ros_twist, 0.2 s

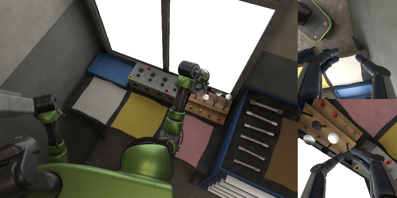R 540 -480 158, 0 0 -100, -25 97 0, 16, tips 0 -16 145, 12 16 146, -12 19 147. L 469 268 164, 0 0 -100, 76 64 0, 40, tips 0 29 146, 12 -28 147, -12 -28 147. Base. Camera -28 -263 1247, 44 4 -90, -6 -100 -7

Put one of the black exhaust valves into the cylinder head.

right_twist: {linear: {x: 0.001, y: -0.001, z: 0.081}, angular: {x: 0.00, y: 0.00, z: 0.00}}
right_gripper: {position: 0.001}
right_thumb: {thumb_x: 0.000, thumb_y: 0.000, thumb_z: 0.000}
right_index: {index_x: 0.000, index_y: 0.000, index_z: 0.000}
right_middle: {middle_x: 0.000, middle_y: 0.000, middle_z: 0.000}
left_twist: {linear: {x: 0.000, y: 0.000, z: 0.000}, angular: {x: 0.00, y: 0.00, z: 0.00}}
left_gripper: {position: 0.040}
left_thumb: {thumb_x: 0.000, thumb_y: 0.000, thumb_z: 0.000}
left_index: {index_x: 0.000, index_y: 0.000, index_z: 0.000}
left_middle: {middle_x: 0.000, middle_y: 0.000, middle_z: 0.000}
cmd_vel: {linear: {x: 0.000, y: 0.000}, angular: {z: 0.00}}
